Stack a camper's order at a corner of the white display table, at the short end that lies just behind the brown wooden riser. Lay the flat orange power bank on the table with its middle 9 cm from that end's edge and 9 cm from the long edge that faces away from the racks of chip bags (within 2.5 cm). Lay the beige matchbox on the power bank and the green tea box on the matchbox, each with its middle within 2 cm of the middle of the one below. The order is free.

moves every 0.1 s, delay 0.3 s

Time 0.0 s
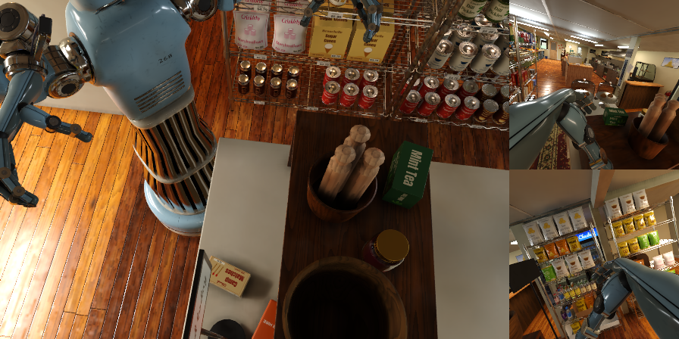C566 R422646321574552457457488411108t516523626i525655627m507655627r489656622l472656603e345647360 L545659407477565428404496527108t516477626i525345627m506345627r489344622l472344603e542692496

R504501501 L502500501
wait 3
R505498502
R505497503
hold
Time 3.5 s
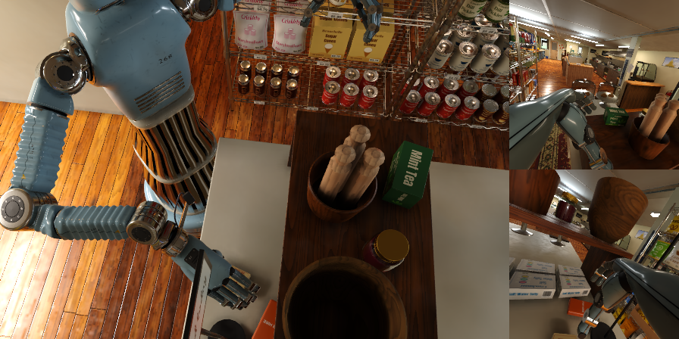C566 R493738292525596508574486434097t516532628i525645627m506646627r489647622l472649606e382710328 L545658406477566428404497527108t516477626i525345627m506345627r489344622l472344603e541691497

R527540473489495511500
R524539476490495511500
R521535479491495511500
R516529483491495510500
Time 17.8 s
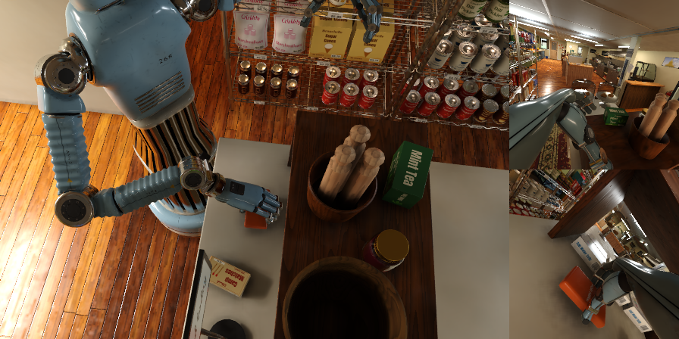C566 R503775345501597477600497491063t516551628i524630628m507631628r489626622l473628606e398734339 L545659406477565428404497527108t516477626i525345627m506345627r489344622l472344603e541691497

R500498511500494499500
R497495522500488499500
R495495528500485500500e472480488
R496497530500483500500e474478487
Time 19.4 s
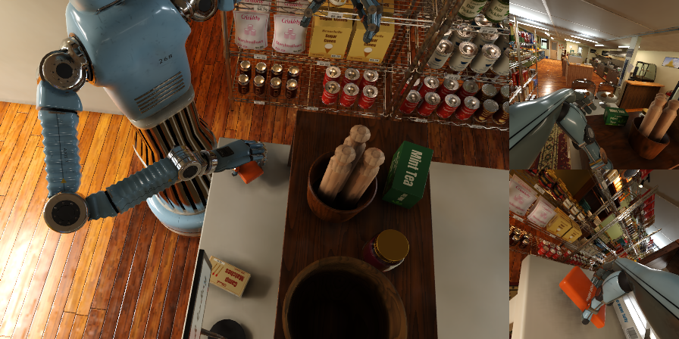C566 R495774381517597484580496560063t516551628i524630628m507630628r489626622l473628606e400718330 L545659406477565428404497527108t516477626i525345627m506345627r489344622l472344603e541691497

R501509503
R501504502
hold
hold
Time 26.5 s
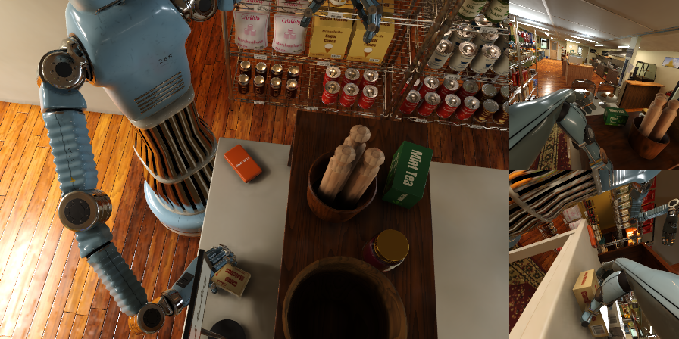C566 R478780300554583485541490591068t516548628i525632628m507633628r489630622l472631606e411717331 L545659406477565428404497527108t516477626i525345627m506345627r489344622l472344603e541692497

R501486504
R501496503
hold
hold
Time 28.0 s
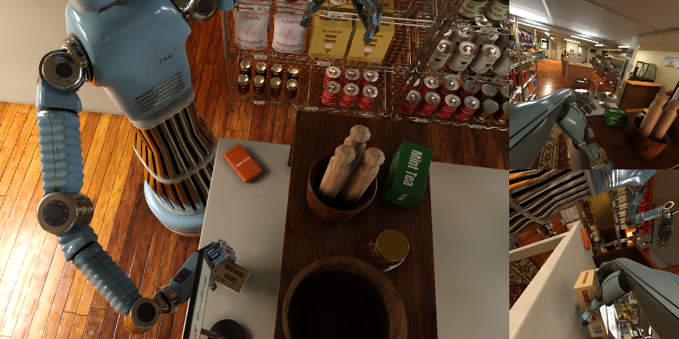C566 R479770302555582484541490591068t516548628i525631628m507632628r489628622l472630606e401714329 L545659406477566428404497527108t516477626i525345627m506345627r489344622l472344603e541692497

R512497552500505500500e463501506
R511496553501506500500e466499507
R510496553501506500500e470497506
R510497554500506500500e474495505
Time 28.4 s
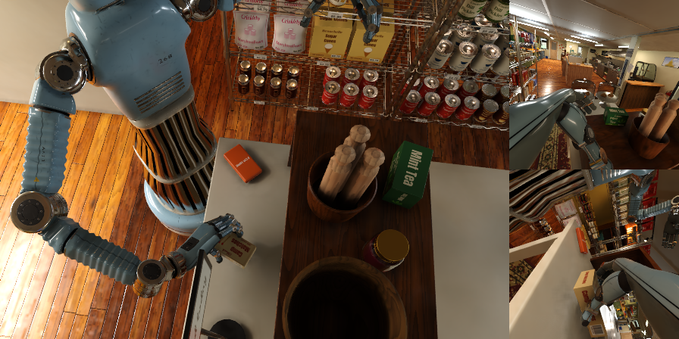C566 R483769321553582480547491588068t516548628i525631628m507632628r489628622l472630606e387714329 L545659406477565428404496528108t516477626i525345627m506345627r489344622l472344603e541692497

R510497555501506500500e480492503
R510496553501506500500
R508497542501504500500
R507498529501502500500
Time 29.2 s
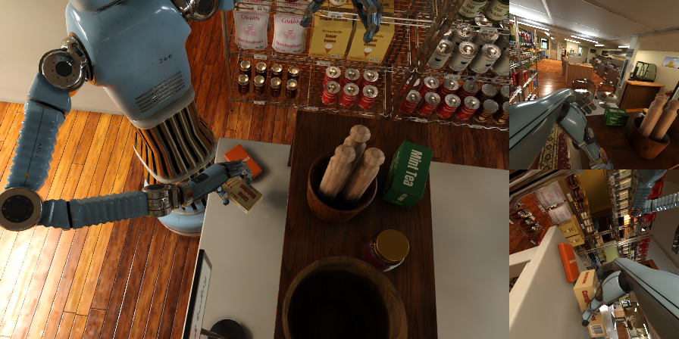C566 R488765358550582472561489579067t516548628i525631628m507632628r489628622l472630606e382702326 L545659406477565428404497527108t516477626i525345627m506345627r489344622l472344603e541691497

R503502534501506502500e469541519
R503502539500506500500e472545525
R504504541499506499500e476541527
R505507540499506499500
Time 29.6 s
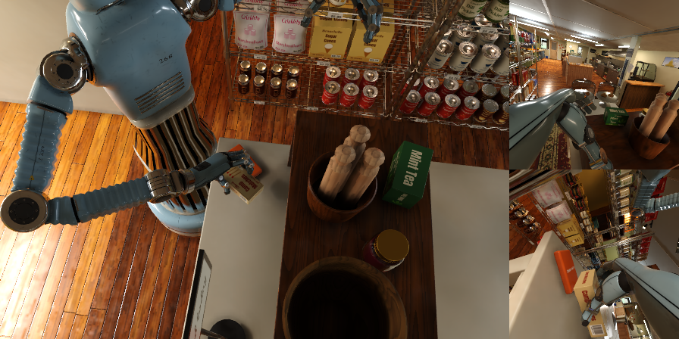C566 R488765367548583470564490576067t516548628i525631628m507632628r489628622l472630606e382708328 L545659406477566428404496528108t516477626i525345627m506345627r489344622l472344603e542691497

R504512535499505499500
R503518524500503499500
R503521514500501500500
R503519507
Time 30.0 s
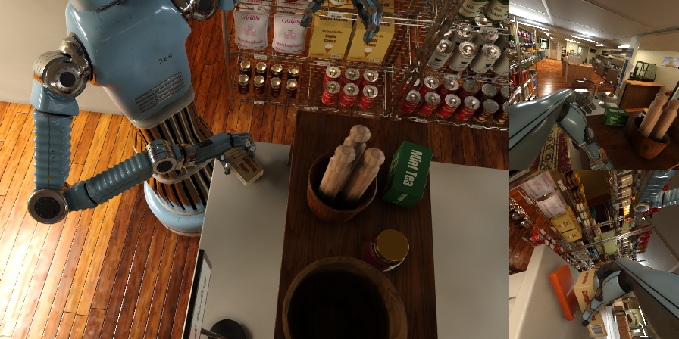C566 R489767382545582465572490569067t516548628i525631628m507633628r489627622l472630606e381735342 L545659406477566428404496528108t516477626i525345627m506345627r489344622l472344603e541691497

R502514502
R501508500
hold
hold
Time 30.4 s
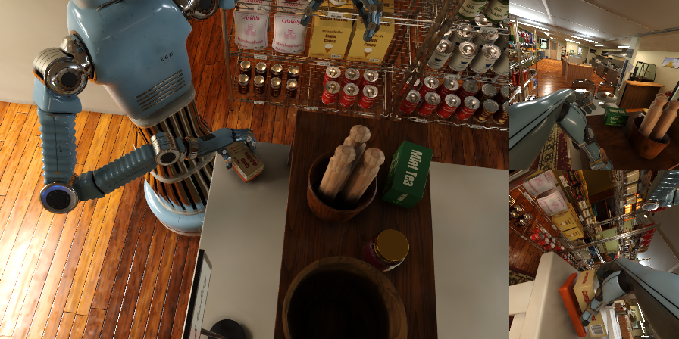C566 R490774388544582464573490567067t516548628i525631628m507632628r489628622l472630606e380744351 L545658407477565428404497528108t516477626i525345627m506345627r489344622l472344603e541691497

hold
R502502500t500504500i500495500m500497500
Rt500501500i500499500m500499500r500499500
Rt500498500i500502500m500502500r500502500l500502500
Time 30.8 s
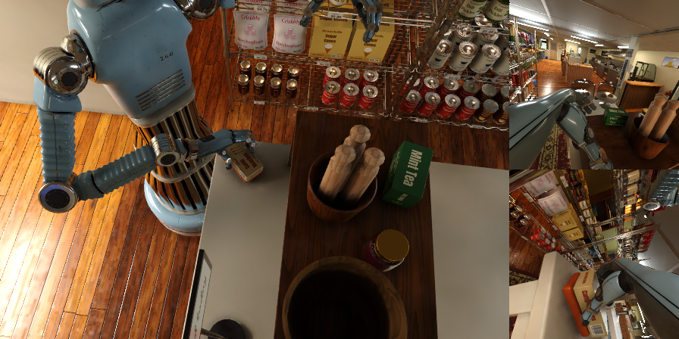C566 R490775388544582464573490567067t516548628i525631628m507632628r489628622l472630606e379744351 L545658406477566428404497528108t516477626i525345627m506345627r489344622l472344603e541689497

Rt500496500i500504500m500504500r500504500l500504500
Rt500492500i500507500m500508500r500512500l500511500
Rt500491499i500507500r500512500l501508501
Rt500494499i500504499m500503499r500508500
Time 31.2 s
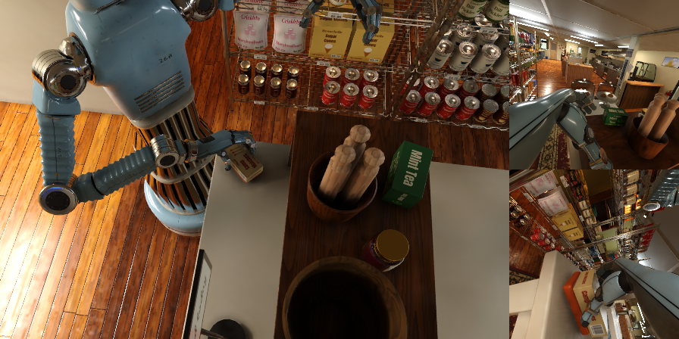C566 R489775388544582464573490567072t516546628i525634628m507634628r489629622l472631606e380745351 L544658405477566428404497528108t516477626i525345627m506345627r489344622l472344603e542691497

Rt500498499l500504500
R500497501 L505501493501501499500t500495500i500505500m500505500r500505500l500503502
R497483504 L515504479503502496500
R494472501501500500500 L524507467505502493500t500495500i500505500m500505500r500505500l500503502
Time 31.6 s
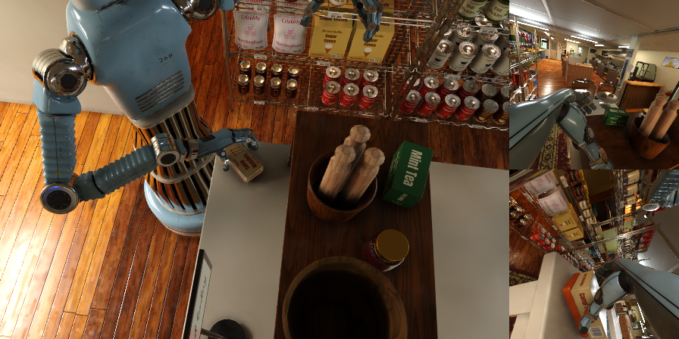C566 R490775389544582464573490567087t516537627i525640627m507641627r489641622l473640607e380745352 L545659407477565428404497528108t516477626i525345627m506345627r489344622l472344603e541691497

R490471487504499499500 L528510460506502492500t500496502i500505500m500505500r500505500l500504501e487431509
R487478476505497499500 L528512461504502493500t500496502e477420512
R487488475504497499500 L528515473503500496500t500495502i500504501r500503500e468418512
R488497478503498499500 L524503483501498496500t500499500i500501500m500501500e463420505
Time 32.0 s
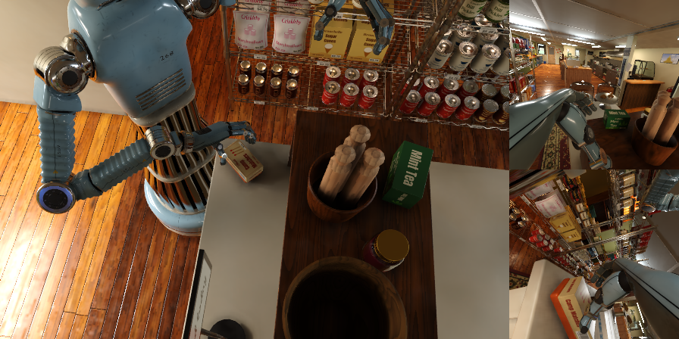C566 R487766390545582465573489568086t516538627i525640627m507641627r489641622l472644607e379743349 L552661397480571433405501530105t516472626i525351627m506350627r489350622l472348606e541684498

R489500482503498499500 L503483475495502496500t499500500e450406491
R487499485 L515495478498502494500t500499500e448408476
R482499488500498500500 L532518484503499495500
R481501495500497501500 L533520481502499497500e484457452
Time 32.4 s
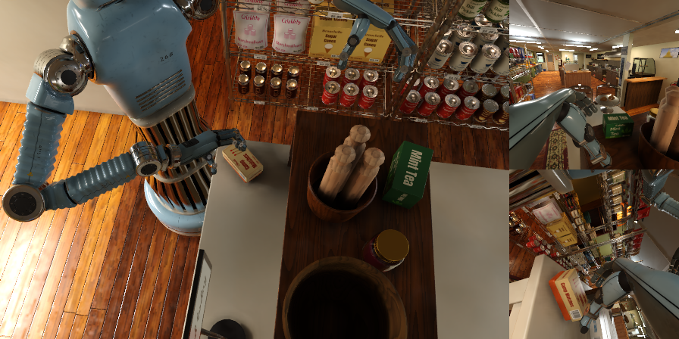C566 R480761379548583472570484570086t516538627i525640627m507641627r489641622l472644607e371726339 L562664383484575436405506531097t516468628i525355628m506354627r489353622l472351606e533660501

R485502495500498501500 L526512478501500497500t500500499e493471453
R486502491e499417485 L518507478501500496500e496479458
R486503490499502501500e504426490 L514505479500500496500t500501500e496483462
R490497492e499442498 L515505480500500497500e496486463
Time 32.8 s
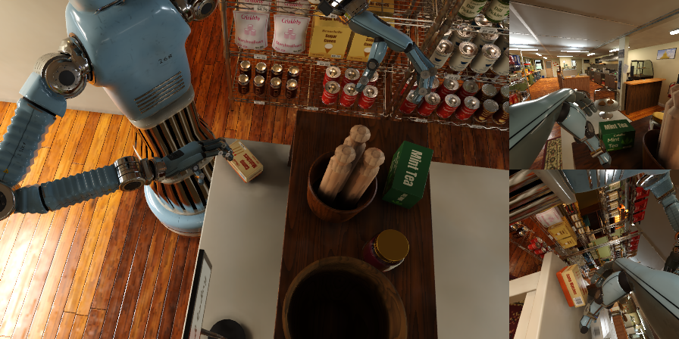C566 R470760370550583475567482572086t516538627i525640627m507641627r489641622l472644607e362703334 L572669371488578439406512533097t516467628i525355627m506354627r489354622l472351606e524637488

R492498489497503500500e495454504 L517506482501500497500e497489463
R481501490497502501500e489456509 L520508476501501496500e501493457
R470502480497503501500e478457518 L523512467501501495500e504499450
R463501477498503501500e469466525 L521516464502501495500e505504449
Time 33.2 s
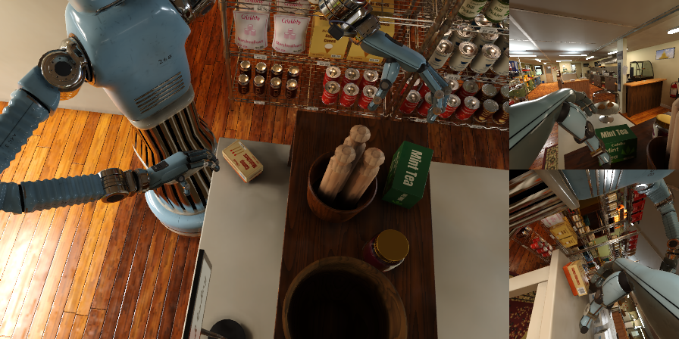C566 R462759363549583473569482571086t516538627i525640627m507641627r489641622l472644607e362686332 L577670363492579440407516533097t516468628i525355627m506354627r489354622l472351606e525636480

R459501477e463477531 L518517468502501495500e505508455
R458501478498501502500e462486534 L512511482e501504468
R458503479e466492533 L506505495499499499500
R459502480498500502500
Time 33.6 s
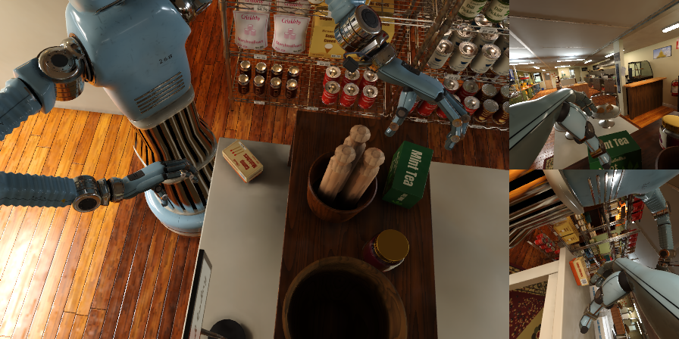C566 R446758353548582469571484568086t516538627i525640627m507641627r489641622l472644607e355672337 L586676350497582443409522536098t516468628i525355627m506354627r489354622l472351606e530639466

R460501479498501503500
R464501480 L503502499
R469501483498502502500
R480501490
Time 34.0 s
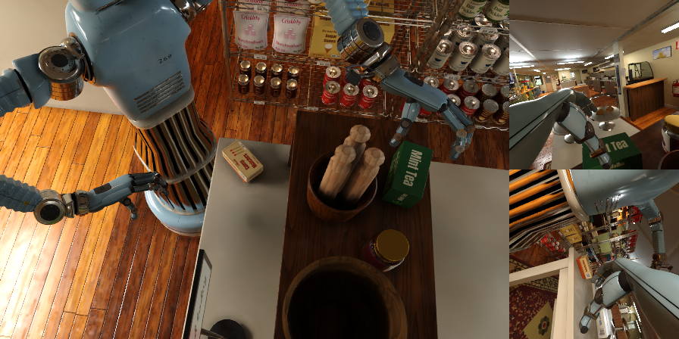C566 R427757344547582467572487568086t516538627i525640627m507641627r489641622l472644607e342667350 L588677347499582442410524535098t516468628i525355627m506354627r489354622l472351606e532642461

R493501497
hold
hold
hold
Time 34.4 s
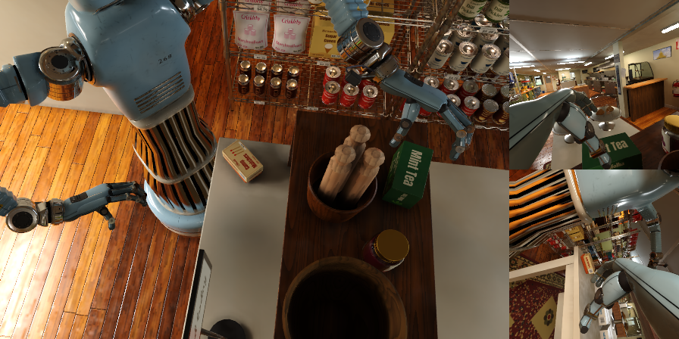C566 R415757338545582464573489567086t516538627i525640627m507641627r489641622l472644607e336665358 L588678347499582442410524535098t516468628i525355627m506354627r489354622l472351606e532642461

hold
L503501499
L505502499
hold
hold
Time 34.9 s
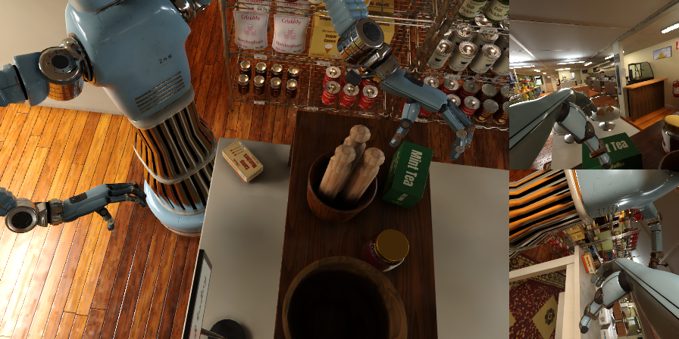C566 R415757337545582464573490567086t516538627i525640627m507641627r489641622l472644607e336665358 L588678347499582442410524535098t516468628i525355627m506354627r489354622l472351606e532642461

hold
L499515494t500497498i500502500m500503500r500502500l500502500e499501483
L497529489500501500500t500496501m500502501e504510480
L498533487t500498499m500502500r500502500e505514478
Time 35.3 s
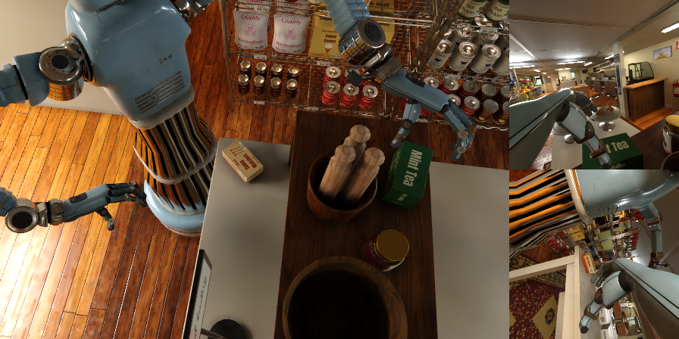C566 R415757337545582464573490567086t516538627i525640627m507641627r489641622l472644607e336665358 L588678347499582442410524535098t516468628i525355627m506354627r489354622l472351606e532642461

L497530489t500498499i500502500m500501500e505515479
L497524492t500494500i500506501m500503500e504513481
L499518495t500499500i500502501m500501500e502509483
L500511498i500498500m500499500e498501485
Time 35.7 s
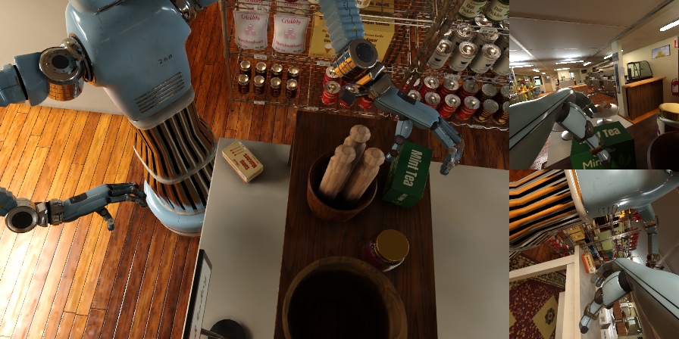C566 R415757337545582464573490567086t516538627i525640627m507641627r489641622l472644607e336665358 L586689343499582443410524536093t516466628i525356627m506356627r489356622l473353606e535648459

Lt500503499m500499500
hold
hold
L503502500
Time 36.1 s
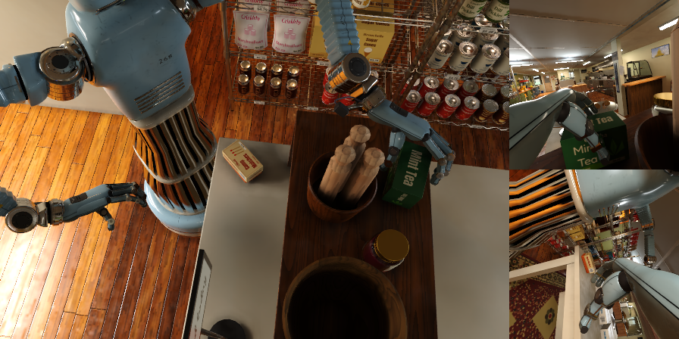C566 R415757337545582464573490567086t516538627i525640627m507641627r489641622l472644607e336665358 L585695341499582442410524536090t516464627i525358628m506357627r489356622l473353606e538654457

hold
Lt500496501i500504500m500505500r500505500l500505500
hold
Lt500496500i500504500m500505500r500505500l500505500
Lt500496500i500504500m500505500r500505500l500505500
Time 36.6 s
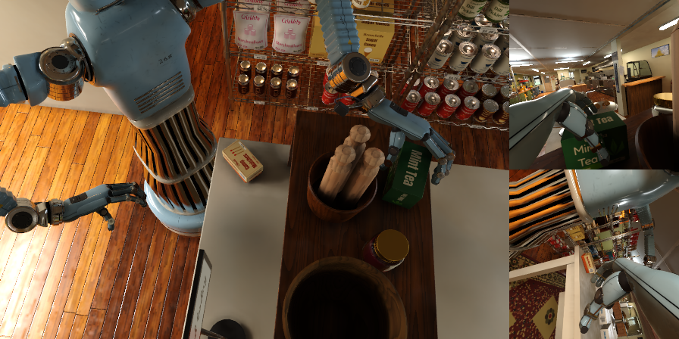C566 R415757337545582464573490567086t516538627i525640627m507641627r489641622l472644607e336665358 L585695341499582442410524536092t516465627i525357628m506357627r489356622l473353606e538654458

Lt500496500i500504500m500505500r500505500l500505500
Lt500495500i500505500m500505500r500505500l500504500
Lt500495500i500505500m500505500r500505500l500504500
Lt500495500i500505500m500505500r500505500l500504500
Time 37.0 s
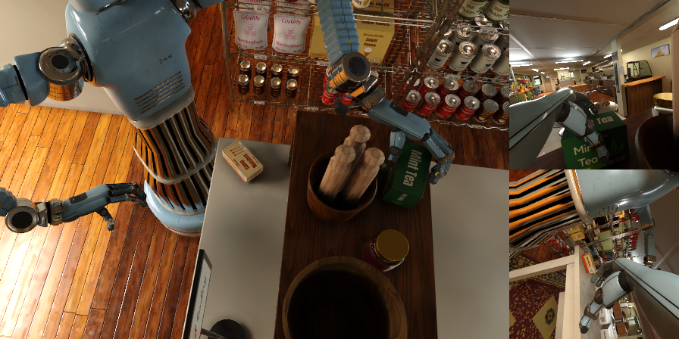C566 R415757337545582464573490567086t516538627i525640627m507641627r489641622l472644607e336665358 L585695341499582442410524536081t516460627i525362628m506363627r489362622l473360606e538654458

Lt500499500i500501500m501500500r500504500l500504500
Lt500498500i500501500m500501500
Lt500496501i500503501r500501500
Li500504501m500502500
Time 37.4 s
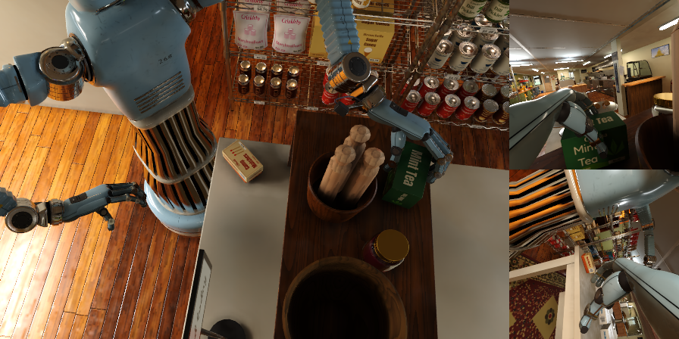C566 R415757337545582464573490567086t516538627i525640627m507641627r489641622l472644607e336665358 L585695341499582442410524536070t516454628i525367627m506369627r489369622l473367606e538654458

L502499499
L501493498t500496500i500505500m500503500l499501500
L501487499
L500484500
L500487501r500502500
hold
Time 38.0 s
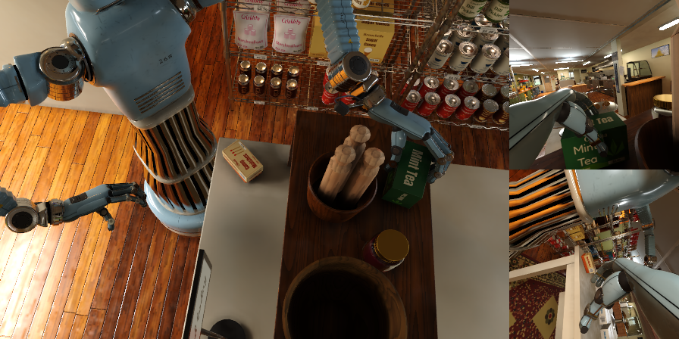C566 R415757337545582464573490567086t516538627i525640627m507641627r489641622l472644607e336665358 L585693341499582442410524536069t517453628i525367628m507369627r489370622l473369606e538654457

hold
L503502499
hold
L498498507501502500500e492486493
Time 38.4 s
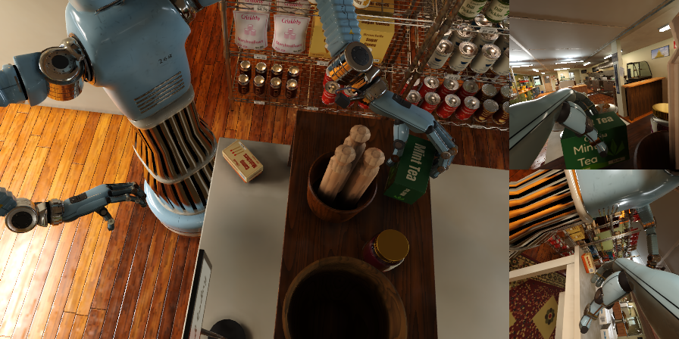C566 R415757337545582464573490567086t516538627i525640627m507641627r489641622l472644607e336665358 L584687341499582442410524536068t517453628i525367628m506369628r489370622l472369606e537651458

L492491522503506500500e490479510
R502500502 L486486534504510501500
L480486541503513502500t499496500l501500500
L475486541501515501500
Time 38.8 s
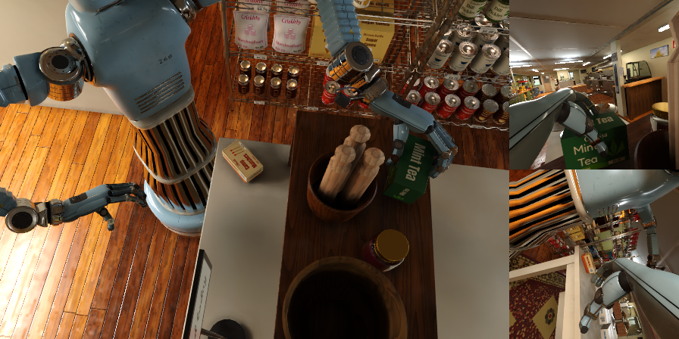C566 R415757337545582464573490567086t516538627i525640627m507641627r489641622l472644607e336665358 L583687342498582443410524537068t517453628i525367628m506369628r489370622l472369606e537650460

L472487539499517501500
L470488537499518501500
L468490536499518501500
L468493534499519501500
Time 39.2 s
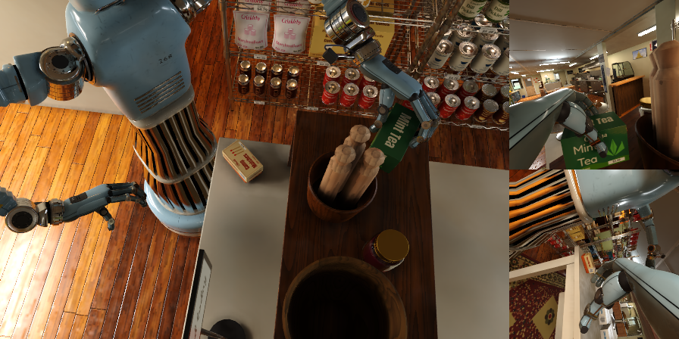C566 R415757337545582464573490567086t516538627i525640627m507641627r489641622l472644607e336665358 L573680359488584447418522553069t516454628i525368628m506369628r489370622l473369606e535649481

L470496532500520500500
L473499528500520500500
L476503523501520502500
L479505519501520502500
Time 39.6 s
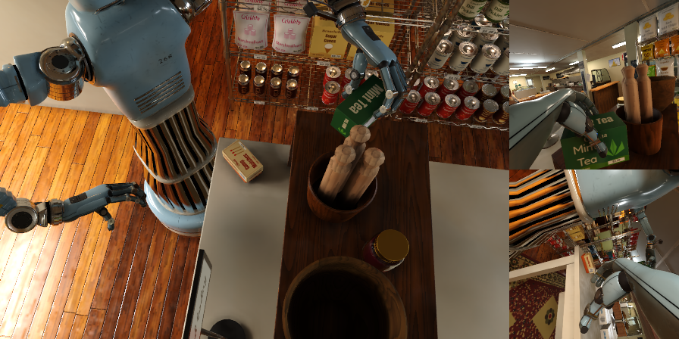C566 R415757337545582464573490567086t516538627i525640627m507641627r489641622l472644607e336665358 L557676374475582449435524572069t516454628i525368628m506369628r489370622l473369606e532661502

L480507517501520501500
L480508516501519501500
L481508514500519501500e502489493
L483508513500519501500
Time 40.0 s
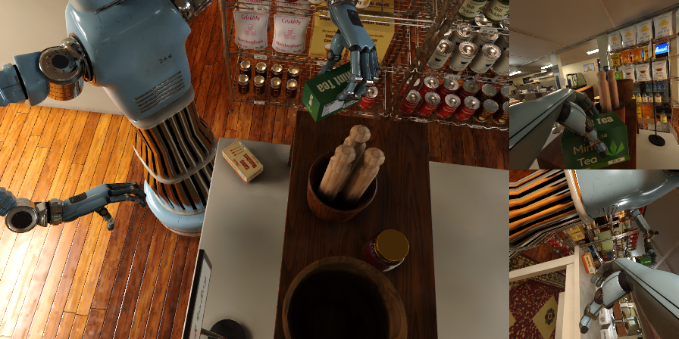C566 R415757337545582464573490567086t516538627i525640627m507641627r489641622l472644607e336665358 L543676385461582458458525588069t516454628i525368628m506369628r489370622l473369606e530671511

L483509511501519501500
L484509510501519501500
L485510510501519500500
L487509510501518500500t501496500e508482482
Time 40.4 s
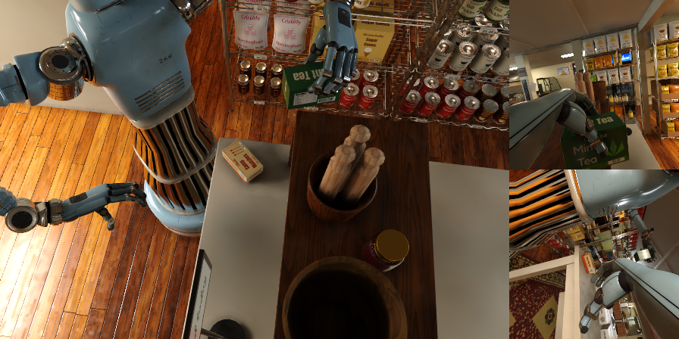C566 R415757337545582464573490567086t516538627i525640627m507641627r489641622l472644607e336665358 L532680392450582471485525596069t516454628i525368628m506369628r489370622l473369606e530674513

L489508508501516500500e510489482
L492506507500514500500e511494482
L490507509500515501500e511495482
L487509511500517501500e513498479
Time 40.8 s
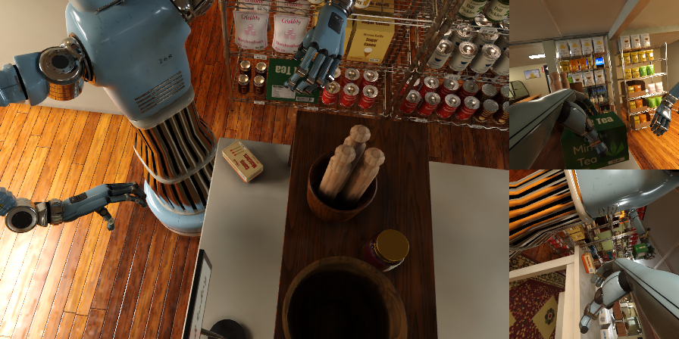C566 R415757337545582464573490567086t516538627i525640627m507641627r489641622l472644607e336665358 L523683397444582487513524596069t516454628i525368628m506369628r489370622l473369606e532673509

L487510511500518500500e515506477
L487511509501518500500e518515471
L486512508501519500500e519526466
L487513507500519500500e519532459
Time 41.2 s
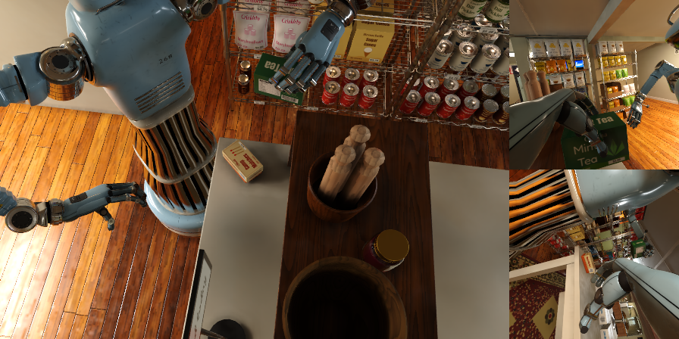C566 R415757337545582464573490567086t516538627i525640627m507641627r489641622l472644607e336665358 L517687401442582500536525590069t517454628i525367628m506369628r489370622l473369606e537680504

L488513505500518500500e516534457
L488513504500518500500e513531455
L488513504500518500500
L489513503500519500500
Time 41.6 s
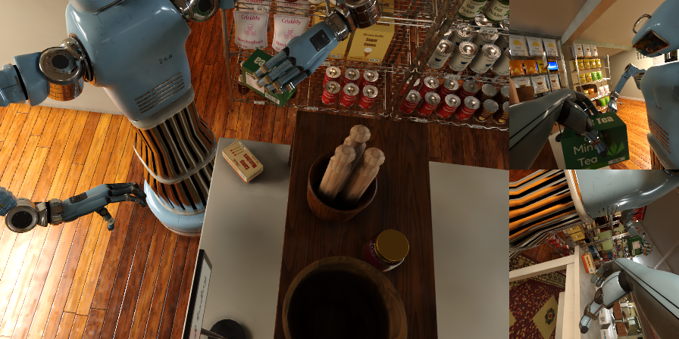C566 R415757337545582464573490567086t516538627i525640627m507641627r489641622l472644607e336665359 L511691405445582517560524576069t517454628i525367628m506369628r489370622l473369606e543692494

L490513503500519501500
L490514502500518501500
L490514501500518500500
L489514500500518500500e503505454
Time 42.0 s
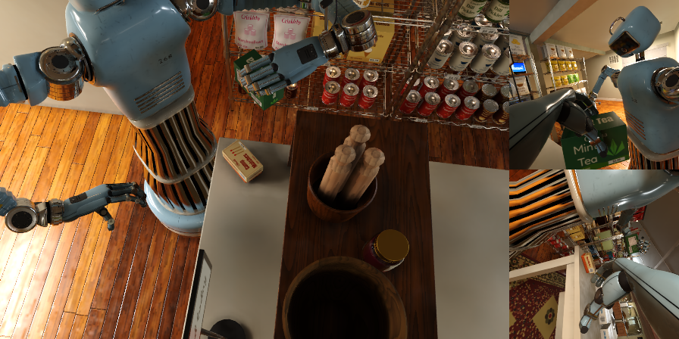C566 R415757337545582464573490567086t516538627i525640627m507641627r489641622l472644607e336665358 L505696408453582532579524556069t517454628i525367628m506369628r489370622l473369606e546703480

L489514499500518500500e502502454
L489514499500518500500
L490515498500518500500
L490515498500518500500
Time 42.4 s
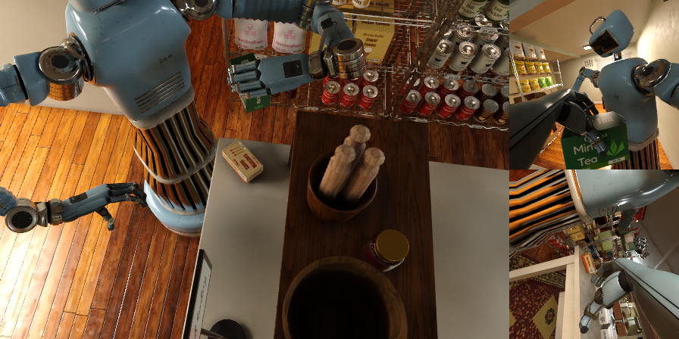C566 R415757337545582464573490567086t516538627i525640627m507641627r489641622l472644607e336664358 L499702409463582544592524531069t517454628i525367628m506369628r489370622l473369606e547707468

L489514498500518500500
L490514498500518500500
L491515497500518500500e488503451
L491515497500517501500e492490454
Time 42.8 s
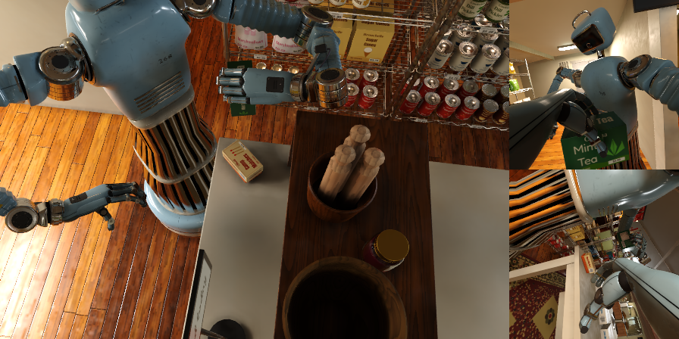C566 R415757337545582464573490567086t516538627i525640627m507641627r489641622l472644607e336664358 L494708408478582553597524504069t517454628i525367628m506369628r489370622l473369606e546711454

L492515497499518501500e494478455
L493515498499518500500e493473455
L495516498500518500500e491470454
L496516497499517500500e487470451
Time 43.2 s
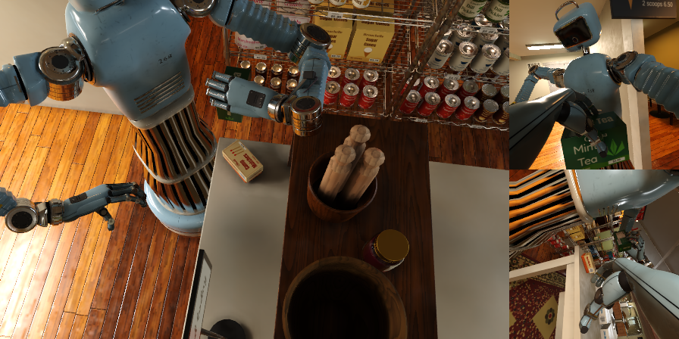C566 R415757337545582464573490567086t516538627i525640627m507641627r489641622l472644607e336665358 L489714407493581558594524477069t517454628i525367628m506369628r489370622l473369606e544712441

L498511497499512500500e486478458
Le488489470
hold
hold
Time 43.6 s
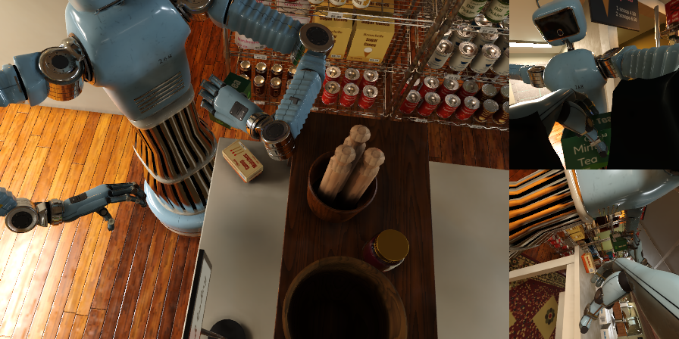C566 R415757337545582464573490567086t516538627i525640627m507641627r489641622l472644607e336665358 L487720406510581557584525451069t517454628i525367628m506369628r489370622l473369606e544700430

hold
hold
L501502500
L501503500
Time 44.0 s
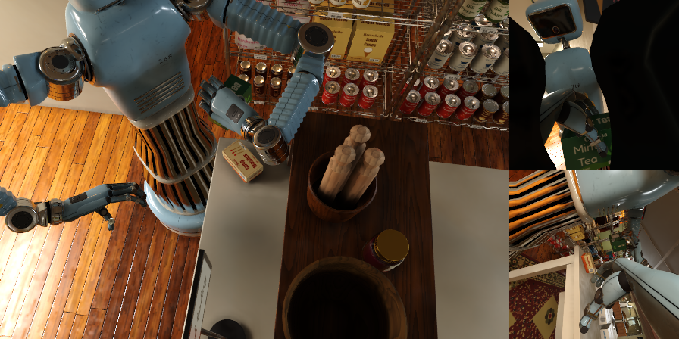C566 R415757337545582464573490567086t516538627i525640627m507641627r489641622l472644607e336665358 L487721406512582557581524447069t517454628i525367628m506369628r489370622l473369606e544697428

hold
hold
L500507498500508500500e484487465
L499514496500516500500e477474451
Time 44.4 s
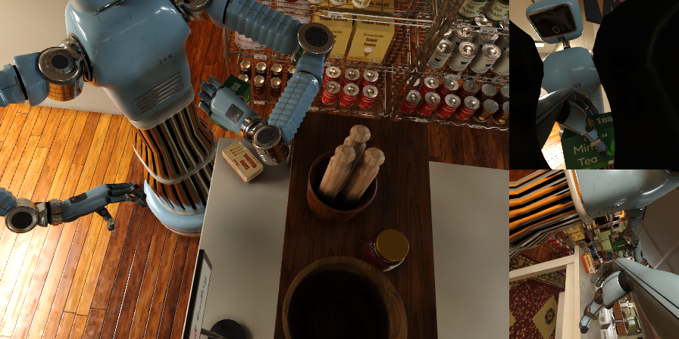C566 R415757337545582464573490567086t516538627i525640627m507641627r489641622l472644607e336665358 L486721406512582556582524448069t517454628i525367628m506369628r489370622l473369606e544698428

L499515495499518500500e471468446
L500514495499519500500e467469448
L502514495499519500500e463472450
L503514495499518500500e459474452
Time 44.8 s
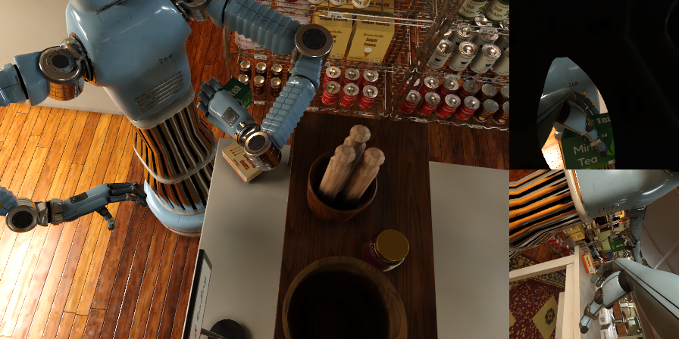C566 R415757337545582464573490567086t516538627i525640627m507641627r489641622l472644607e336665358 L486724405519581555575525438069t517454628i525367628m506369628r489370622l473369606e541692422

L504512494499518500500e456478454
L504512493499518500500e454483457
L504512493499518500500e452485460
L505511494499519500500e452488464
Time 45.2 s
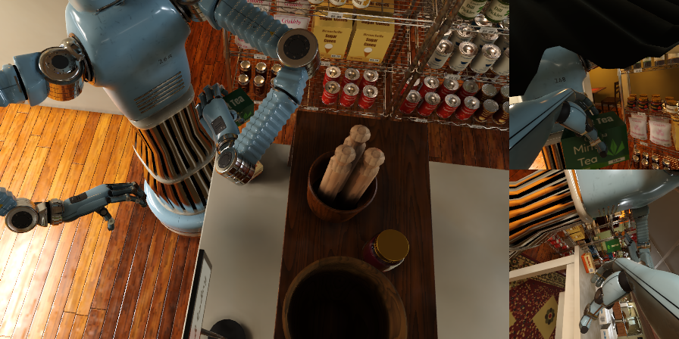C566 R415757337545582464573490567086t516538627i525640627m507641627r489641622l472644607e336664358 L487730402533582547554525420069t517454628i525367628m506369628r489370622l473369606e532680408

L505510494500519500500e454495468
L505510494500518500500e456498472
L506509494499518500500e456497474
L506509494499519500500e454495476
